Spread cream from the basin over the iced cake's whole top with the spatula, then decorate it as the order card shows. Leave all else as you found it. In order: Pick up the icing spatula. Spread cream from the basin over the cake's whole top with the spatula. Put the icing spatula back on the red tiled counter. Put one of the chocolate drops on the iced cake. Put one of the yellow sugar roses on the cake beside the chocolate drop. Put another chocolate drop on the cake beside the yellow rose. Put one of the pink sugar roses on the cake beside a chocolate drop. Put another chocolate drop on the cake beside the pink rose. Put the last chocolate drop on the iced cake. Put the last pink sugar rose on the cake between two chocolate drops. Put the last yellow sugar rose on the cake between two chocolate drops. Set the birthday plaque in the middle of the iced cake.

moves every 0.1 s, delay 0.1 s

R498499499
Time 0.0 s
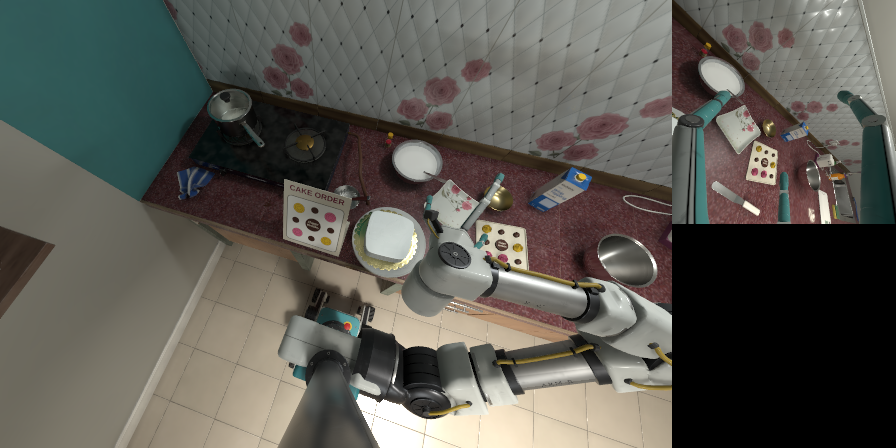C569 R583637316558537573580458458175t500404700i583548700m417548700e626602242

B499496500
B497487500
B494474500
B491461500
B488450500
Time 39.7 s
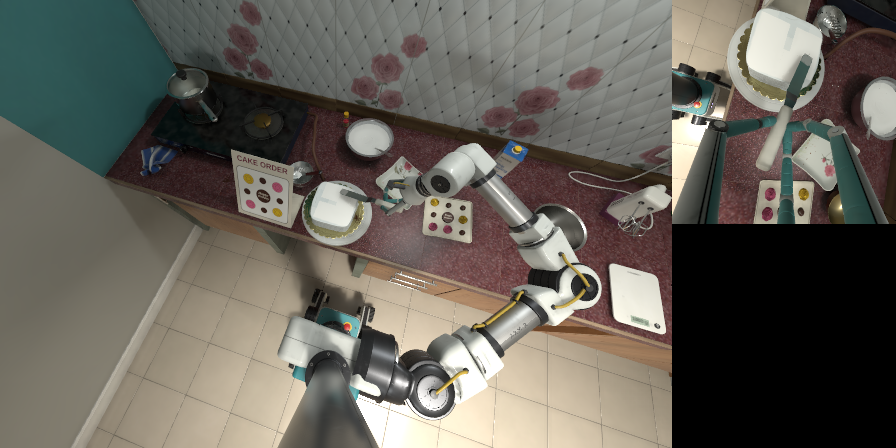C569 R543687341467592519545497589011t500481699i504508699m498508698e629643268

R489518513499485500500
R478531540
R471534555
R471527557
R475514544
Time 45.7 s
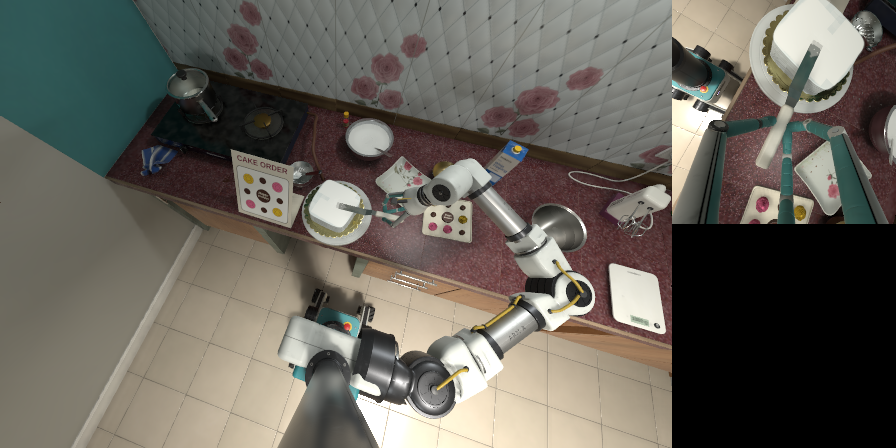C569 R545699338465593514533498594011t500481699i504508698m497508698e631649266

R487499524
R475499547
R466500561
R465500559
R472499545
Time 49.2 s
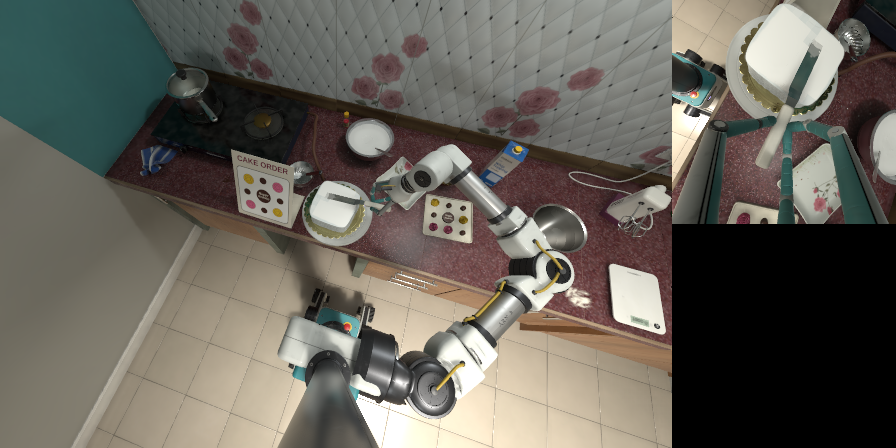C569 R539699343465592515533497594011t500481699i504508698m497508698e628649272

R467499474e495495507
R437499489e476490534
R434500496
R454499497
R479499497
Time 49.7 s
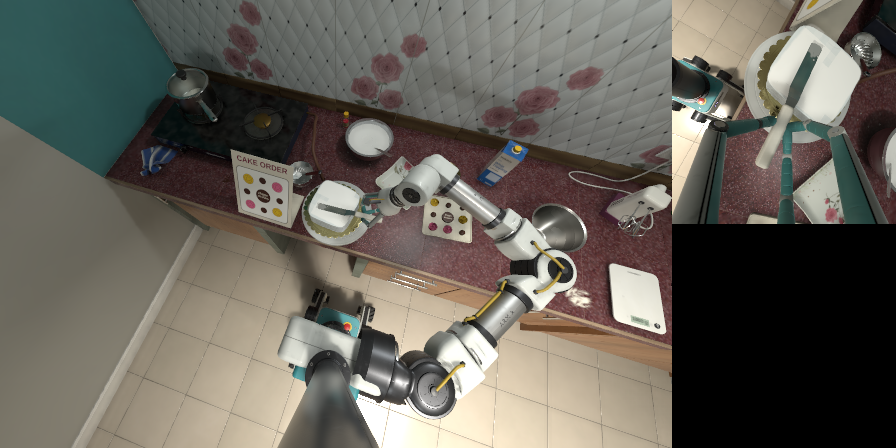C569 R523699337466593514533498594011t500481699i504508698m497508698e621646280

R510499497
R536498499
R559490501
R569481503
R553469503
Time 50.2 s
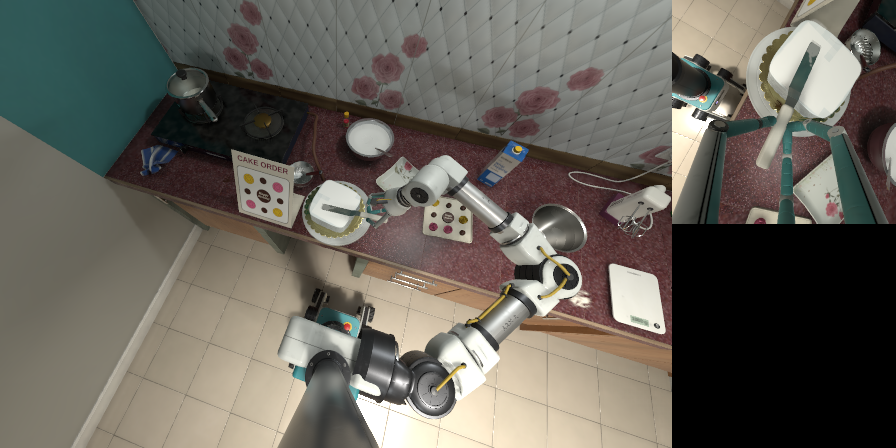C569 R537696337465592515533498594011t500481699i504508698m498508698e629648270

R528462503500501499500
R506468507500508499500e499482499
R496479512500517499500
R492489518500525500500
R489493524500531500500
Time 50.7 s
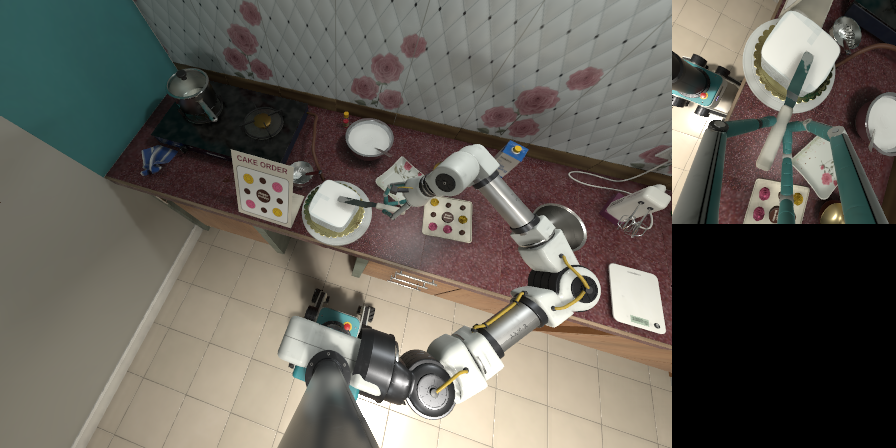C569 R543686342468593519547498588011t500481699i504508699m498508698e628642269

R484495529500535500500
R480495533501537500500
R474495537501537500500
R471495541501537500500
R467495547501537500500e457477541
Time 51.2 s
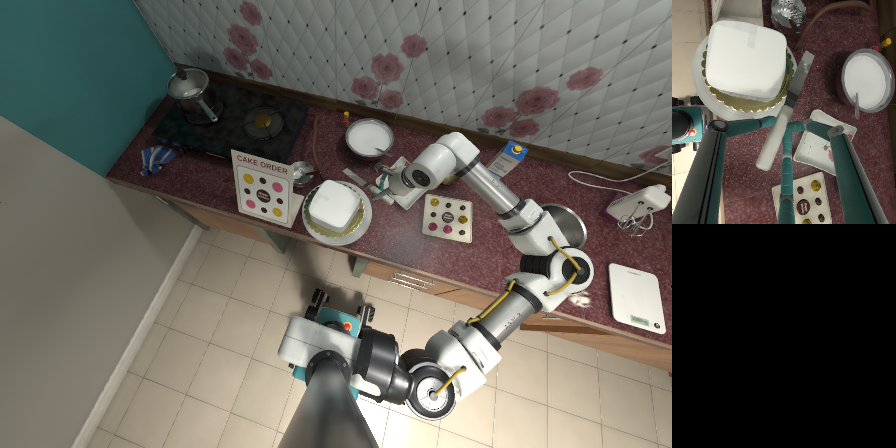C569 R536685356481593532584498555011t500481699i504508699m498508698e619635281

R465496552501536500500e448476544
R467499559500536500500
R471503565499534500500
R481508567498530499500
R490511563497525499500
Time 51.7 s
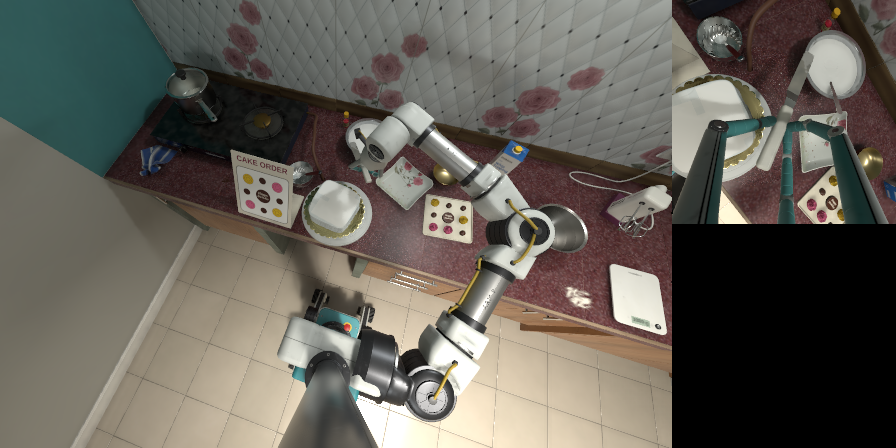C569 R526684380498594535600498509011t500481699i504508699m498508698e595627298

R498512550497518499500
R501510537498512500500
R502507521499507500500
hold
hold
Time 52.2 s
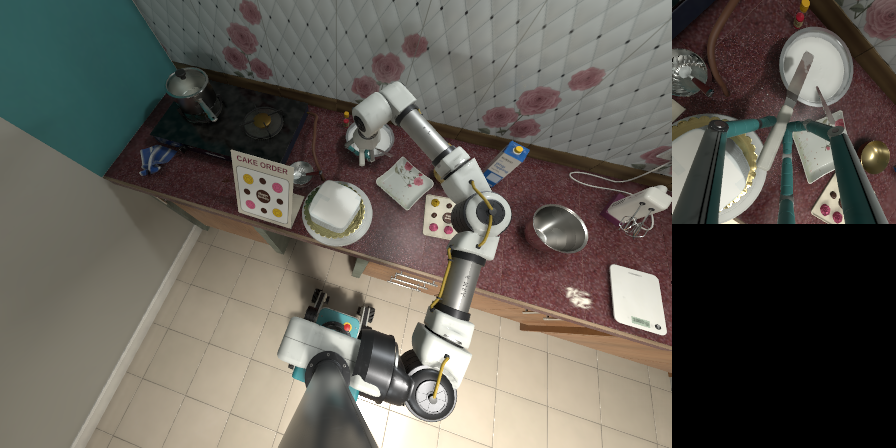C569 R526689394505595531600498491011t500481699i504508699m498508698e582629305

R500499500
hold
hold
hold
hold
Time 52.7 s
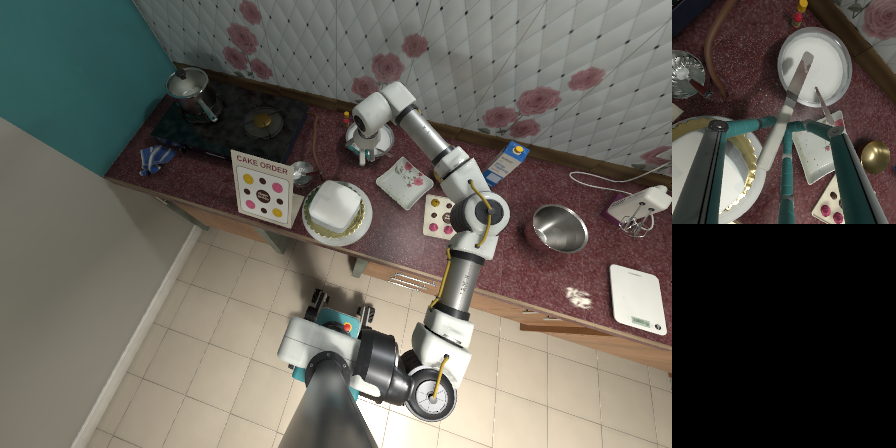C569 R527689395505595532600498491011t500481699i504508699m498508698e582629305

hold
hold
hold
hold
hold
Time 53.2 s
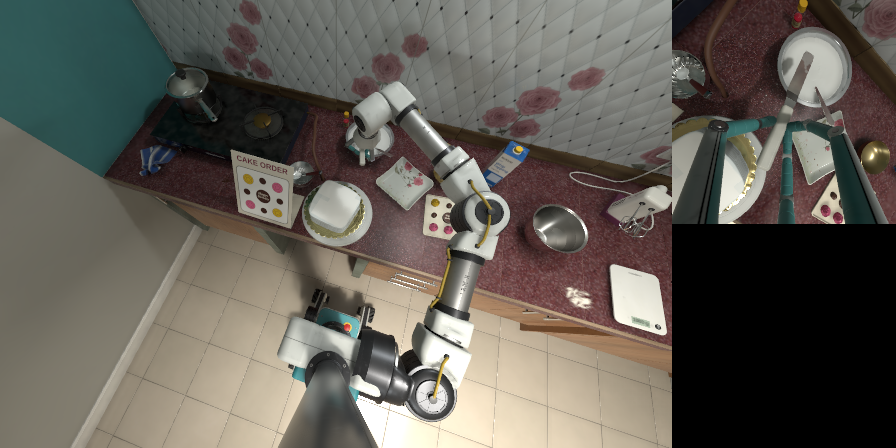C569 R527689395505595532600498491011t500481699i504508699m498508698e582629305

hold
hold
R498509508498500500500
R497520516497500500500
R496531525495500500500
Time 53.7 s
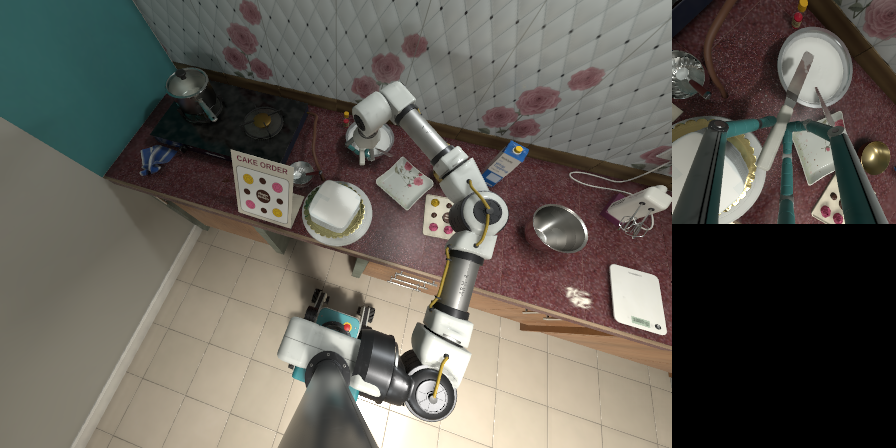C569 R526691397505595530600498491011t500481699i504508699m498508698e579630307

R495535529495500500500
R495534527495500500500
R496527522496500500500
R497509508
R498489494
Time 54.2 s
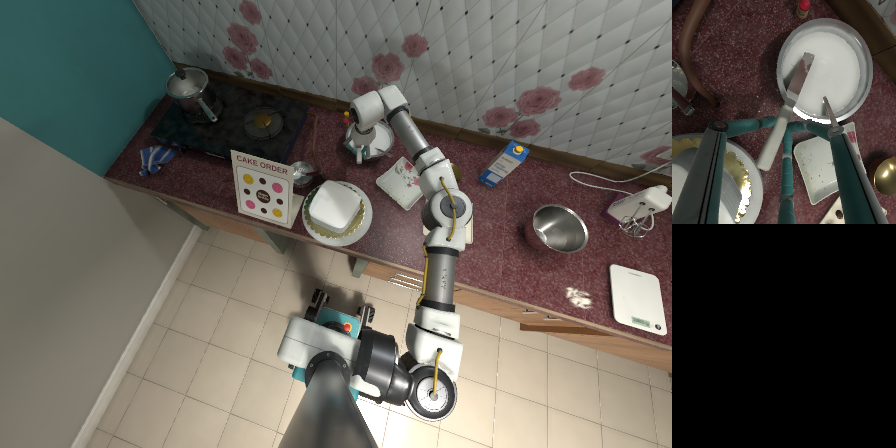C569 R525704406504597523600498491011t500481699i504508699m498508698e567638311

R498473483502500499500
R498465476503499499500
R497463464504496500500
R497463451506492500500
R500466436508486501500
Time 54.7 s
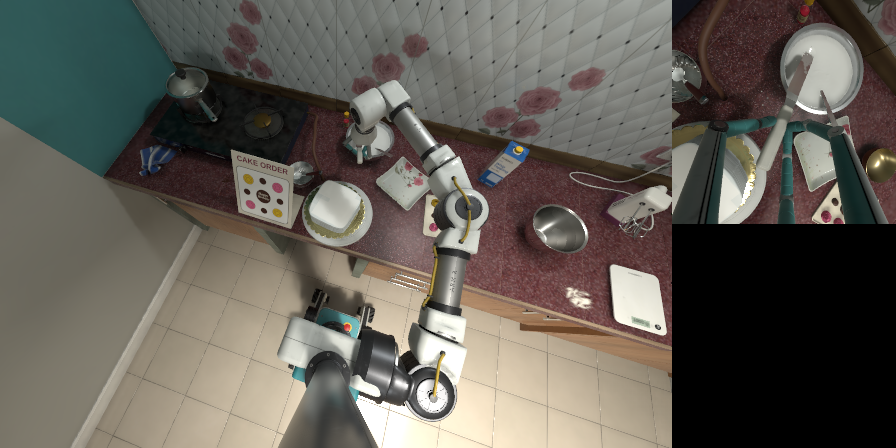C569 R525691395504596528600497495011t500481699i504508699m498508698e579631306

R505471426508481501500
R514479423506475501500
R523487424504470500500
R530495431502466500500
R532500438500464500500e560519452
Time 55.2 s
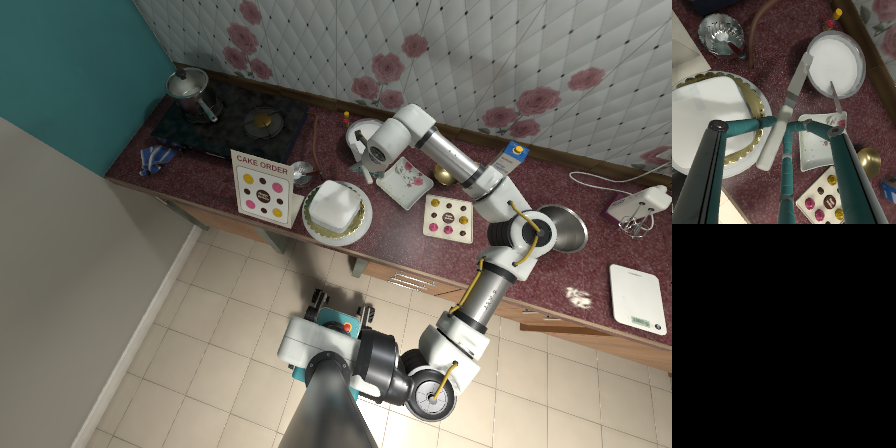C569 R530683367492593537596497529011t500481699i504508699m498508698e608629290

R531504446499463500500e553523453
R529505452498462500500e544522456
R525505457498462500500e536523461
R521504462499463500500e528522467
R516504467499464499500
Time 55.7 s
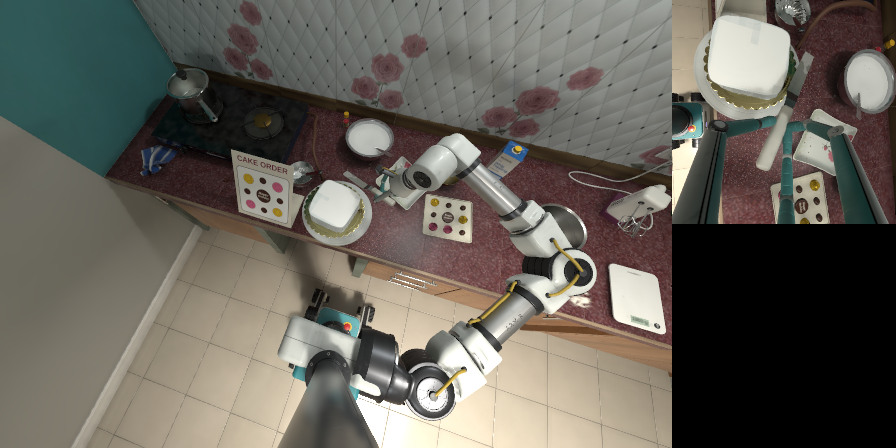C569 R541686348475593527568497573011t500481699i504508699m498508698e625638273

R512504471499466499500
R507503477499470500500
R498505482499476500500
R474517487
R448530489
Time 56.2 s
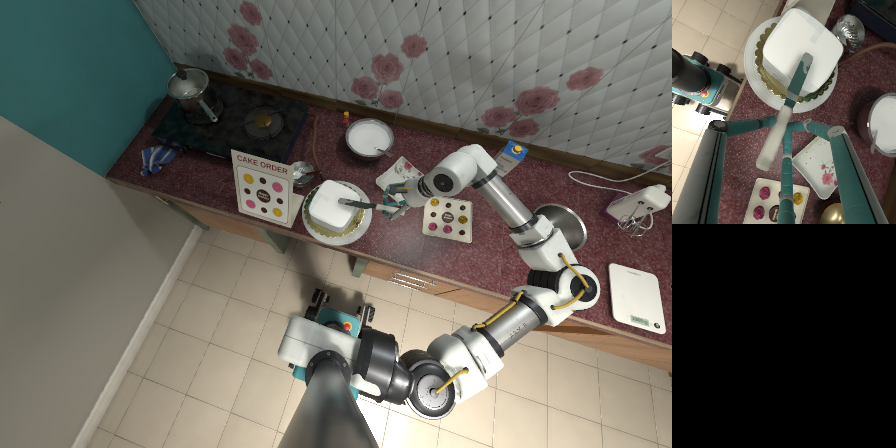C569 R542689339467593515536498593011t500481699i504508699m498508698e628644270

R432533490
R432526489500499500500e474504535
R445514489500499500500
R462506490
R485501493
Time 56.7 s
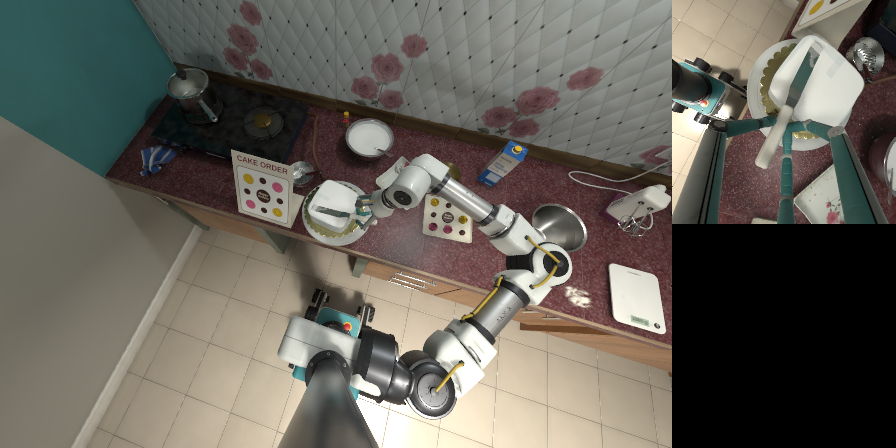C569 R519698334467593514533498594011t500481699i503508698m497508698e619645282

R507500496
R530499500
R549499504
R566499509
R569499513
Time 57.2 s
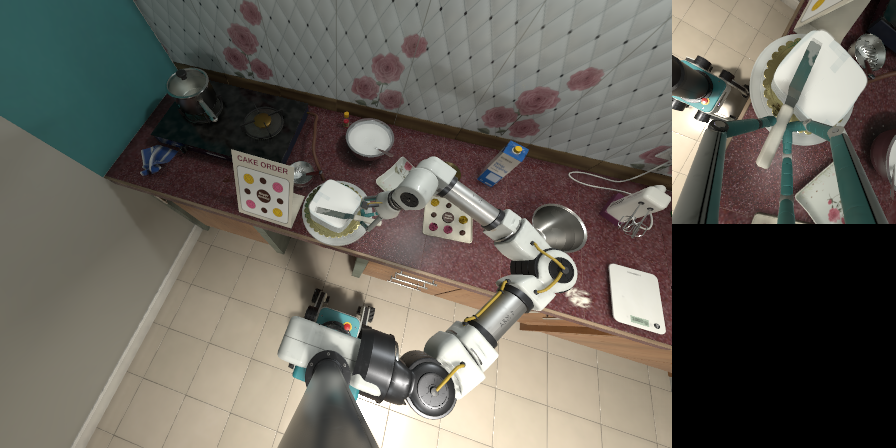C569 R531698335466593514533498594011t500481699i504508698m498508698e626647274

R528500516e508503489
R476499517e484495523
R441499516e468491544
R435499514
R453499505
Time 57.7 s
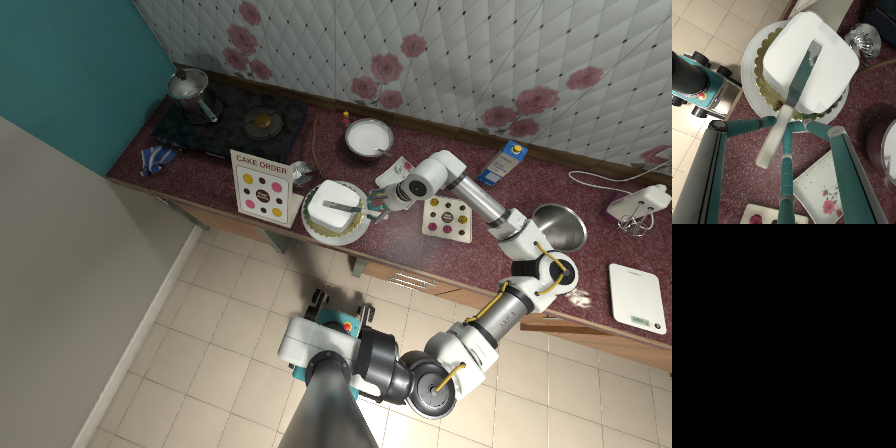C569 R526699341467593513533498594011t500481699i504508698m497508698e620646281

R478499497
R509499492
R535499489
R560499488
R569499491
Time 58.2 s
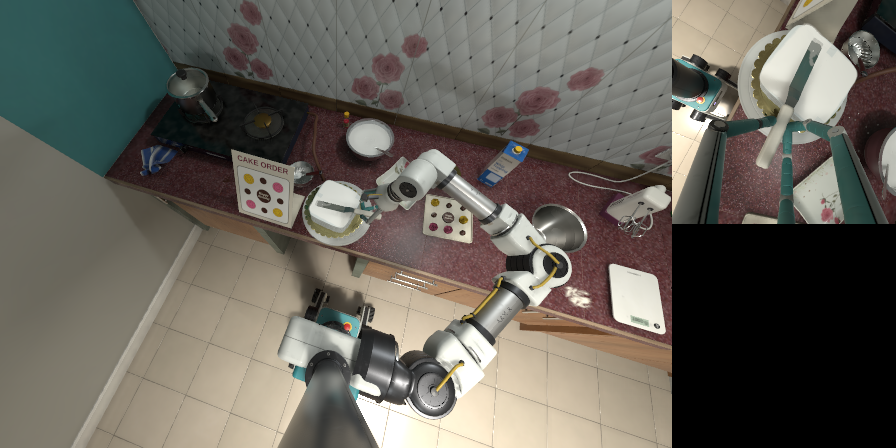C569 R531699339467593514533498594011t500481699i504508698m498508698e625647276

R535499508e513504482
R489499526e486497520
R456499536e468493544
R448499535
R461498520
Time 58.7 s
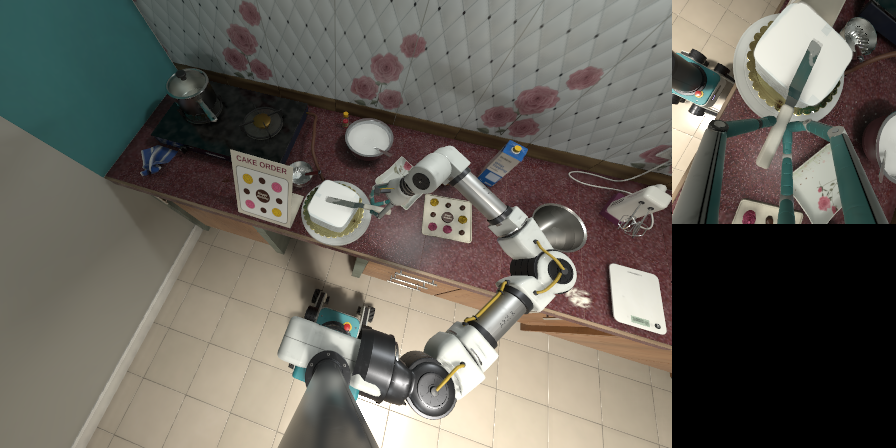C569 R530698348466593513533499594011t500481699i504508698m498508698e620647281

R479499505
R505499489
R527499478
R549499468
R561499467
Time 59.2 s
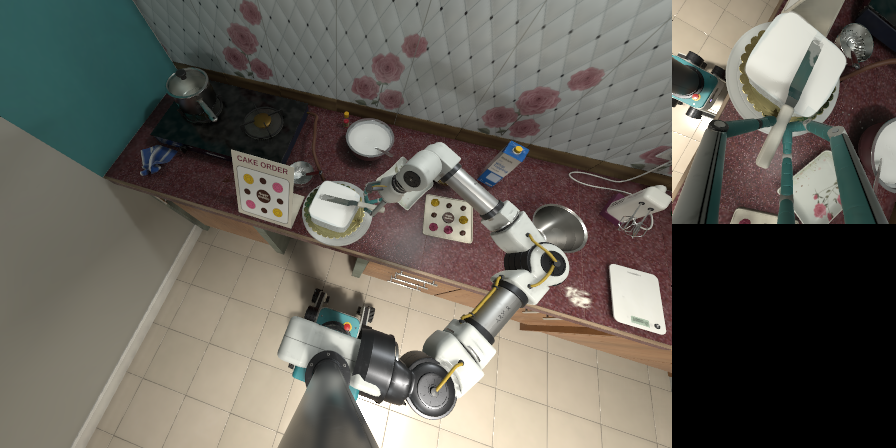C569 R534698344467593514533498594011t500481699i504508698m498508698e624647277

R557499497e524505465
R544499531e504502494
R527500550
R513500546
R501499519
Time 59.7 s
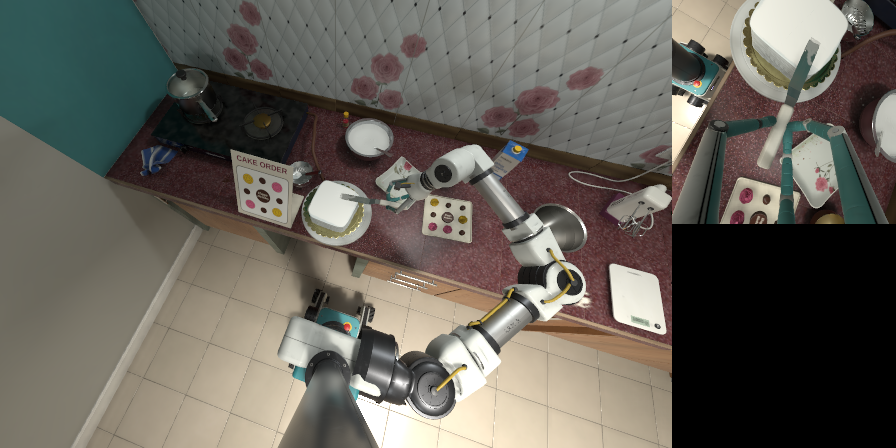C569 R550699353466593513533499594011t500481699i504508699m498508698e626649273

R492497491
R483490460
R479481441
R481469449e512485479
R487462470
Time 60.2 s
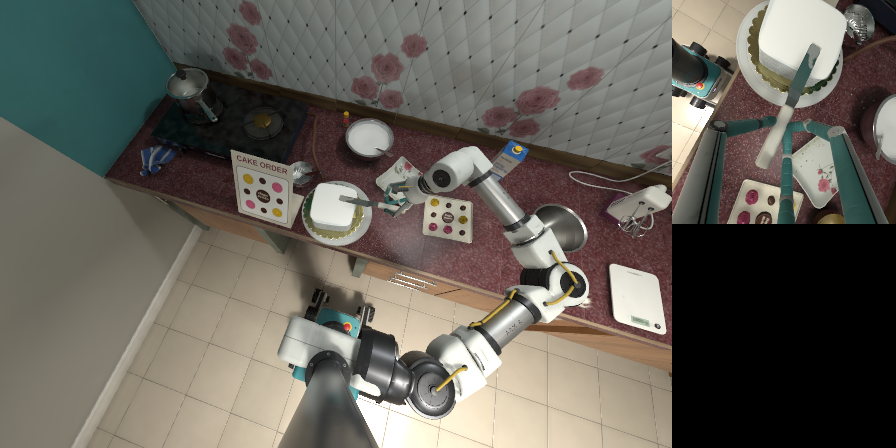C569 R545694341467593515533497594011t500481699i504508698m497508698e629647268

R492469489
R496482498
hold
hold
hold
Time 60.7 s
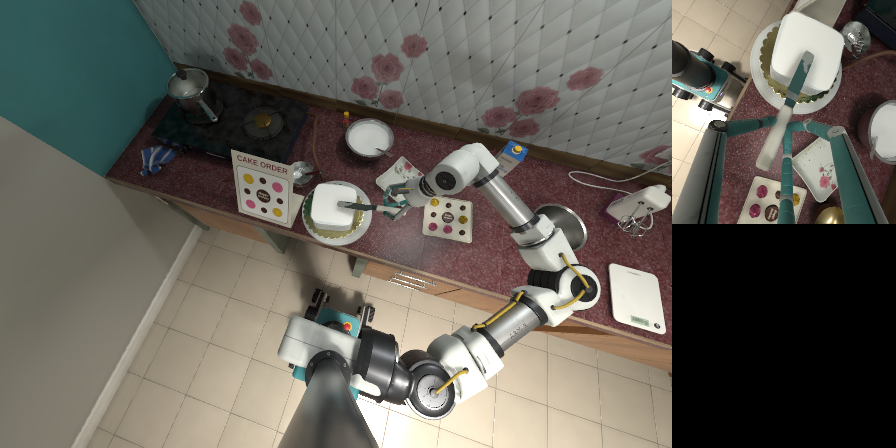C569 R544686338467593514533498594011t500481699i504508699m498508698e629643269

hold
hold
hold
hold
R508493495
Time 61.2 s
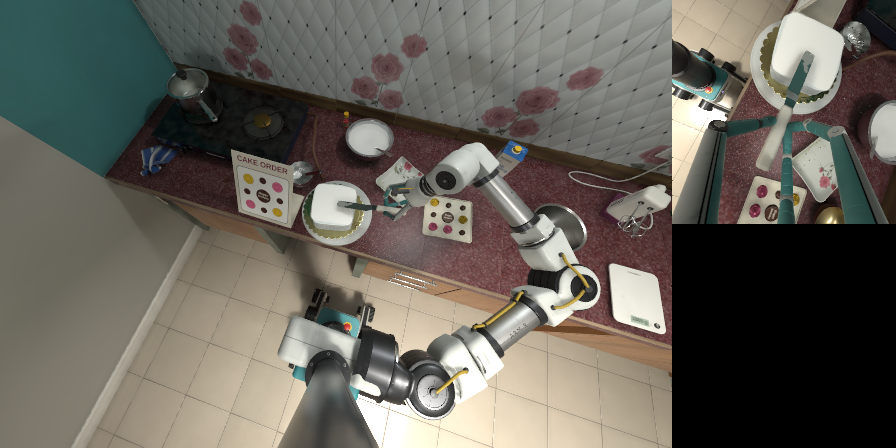C569 R544686338467593514533498594011t500481699i504508699m498508698e629643269

R520490489501501501500
R537494478502504504500
R551503468503507507500
R561515460504509510500
R567524456504510511500e530526393
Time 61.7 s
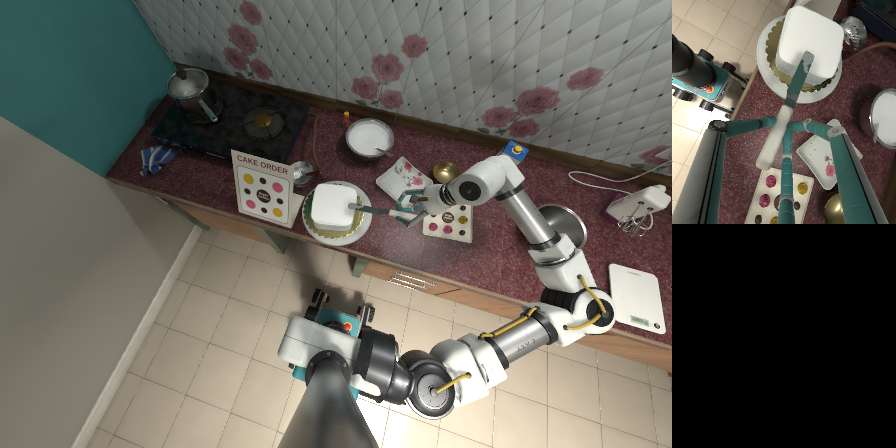C569 R559686330462591519539497592011t500481699i504508699m498508698e638647249

R568531455504510510500e520520390
R566536457504510509500
R561543461503509507500
R555550466503508506500
R544557473503506506500
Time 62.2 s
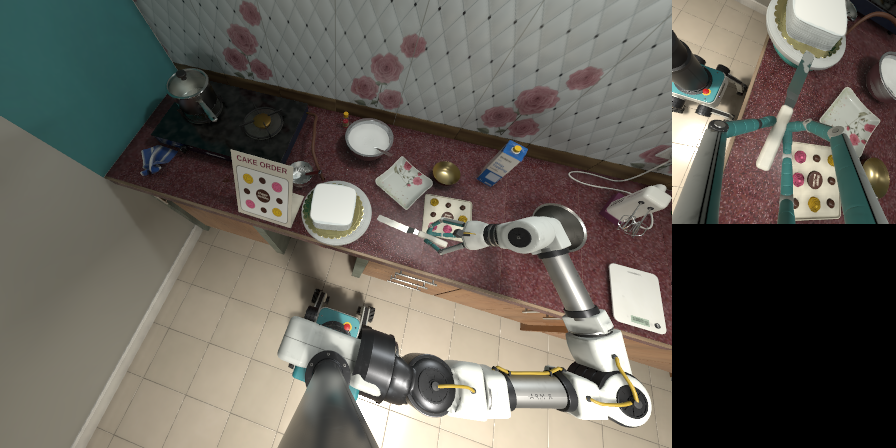C569 R584701315454584529551498586011t500481699i504508699m498508698e642654209

R535562479503504505500
R524561485
R516557490502502502500
R509550494
R504542497
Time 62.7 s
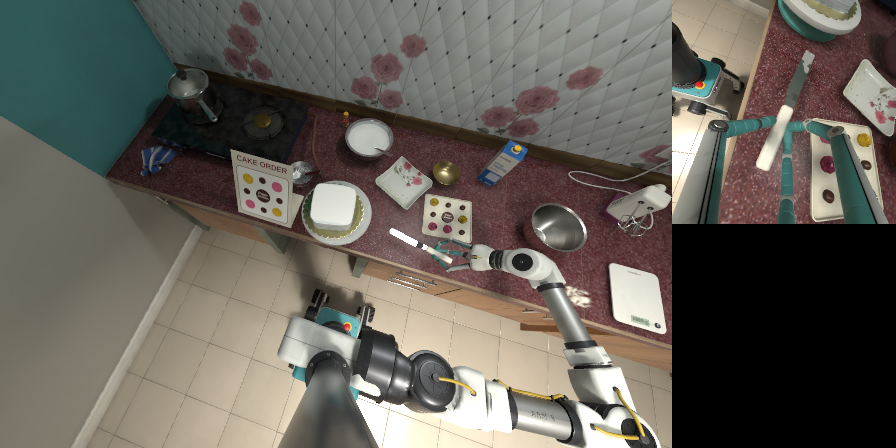C569 R594725309450580534555499584011t500481699i504508699m498508698e640654197

R501532498
R499523499
R498512499
R498505499
hold
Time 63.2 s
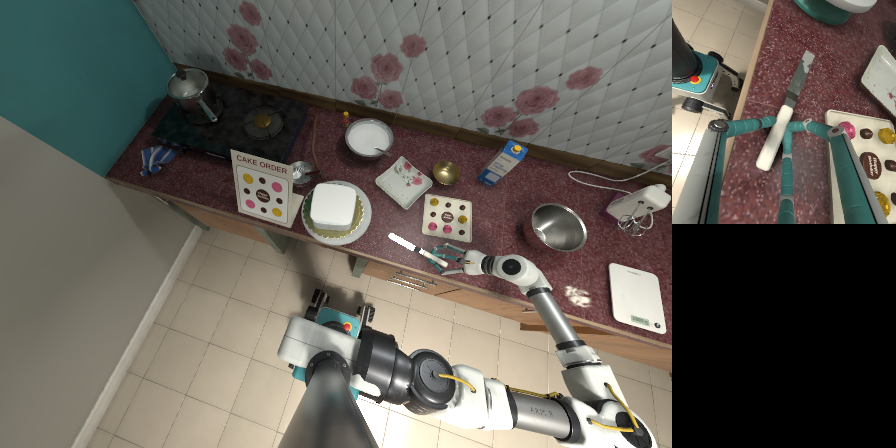C569 R595735309450580534555498584011t500481699i504508699m498508698e640656198

hold
hold
hold
hold
hold
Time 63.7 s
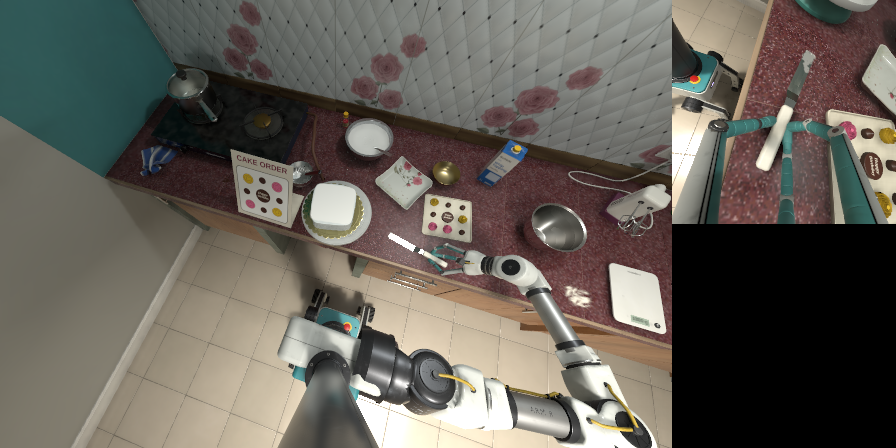C569 R595735309450580534555498584011t500481699i504508699m498508698e640656198

Rt500536485i463473476m536473476
Rt500483500i504497501m495497501
Rt500484500
Rt500484499i503498501
Rt500482499
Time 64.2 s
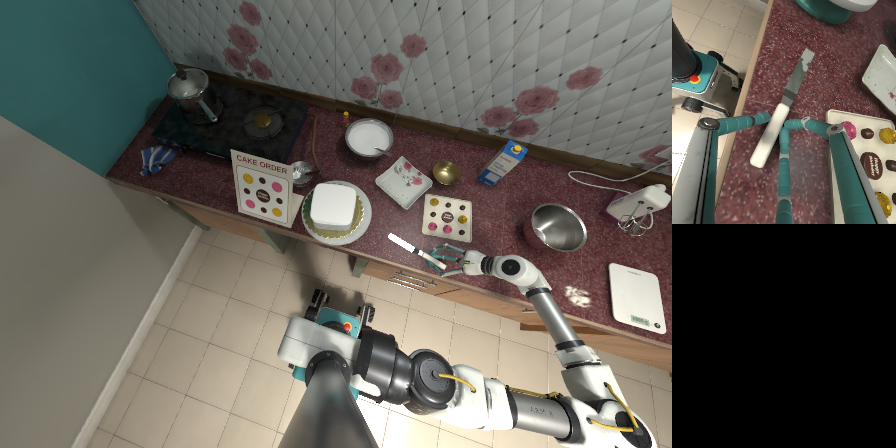C569 R595735309450580534555498584021t500465699i507504699m493504699e640656198

Rt500491500
Rt500498501
Rt500505501
hold
hold
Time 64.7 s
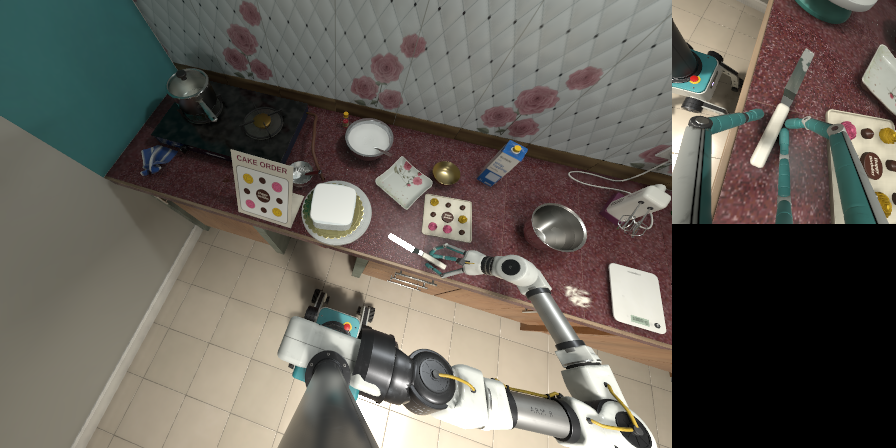C569 R595735309450580534555498584026t500459699i507504700m493505699e640656198

hold
R499487500
R499474501
R503460509501503500500
R508454519501506500500
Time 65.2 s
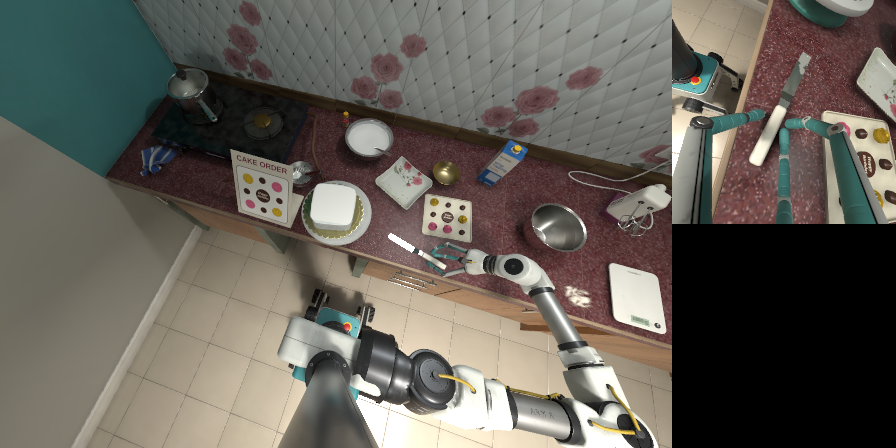C569 R595729310451580535556498583026t500460699i507504700m493505699e640655197

R517461539502512500500
R525473556503517500500
R531487569504521500500e507506538
R534497574505523500500e505509543
R535504575505524499500e504508546
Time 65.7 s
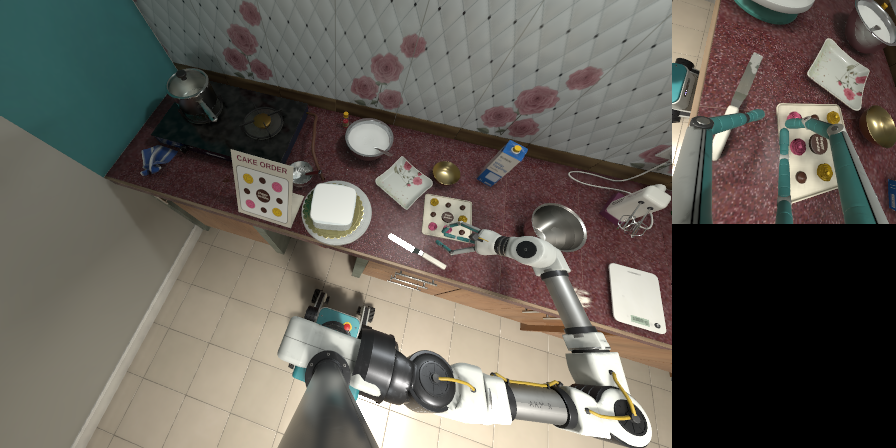C569 R606719332460578548573496568026t500460699i507504700m493505699e642657209

R534510574505524499500
R531514570505522499500
R527514563505520499500
R521511548504516499500
R515508534503512499500
